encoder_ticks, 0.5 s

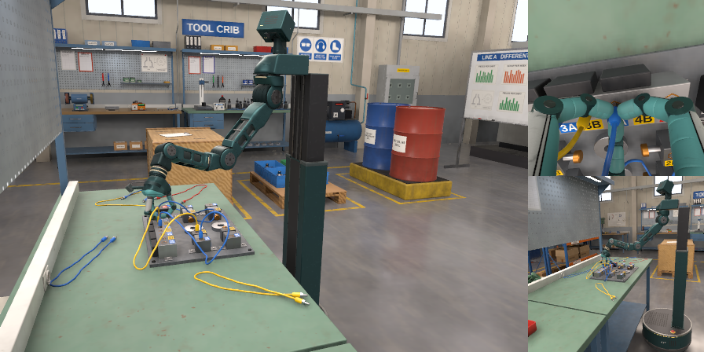R joints -24 39 69 18 -73 154, 577 261 911, -1 0 -100, -63 -78 0, 8, tips 0 -12 135, 10 5 135, -12 7 135. Torso joints 696. Base. Camera 682 1664 1414, -33 -91 -24, -94 33 2
1771,2497,2837,2251,1214,3802,8,0,-12,135,10,5,135,-12,7,135,696,0,0,2048

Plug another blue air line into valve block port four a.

1770,2488,2854,2248,1208,3804,6,0,6,121,-13,-8,113,13,-7,113,695,0,0,2048
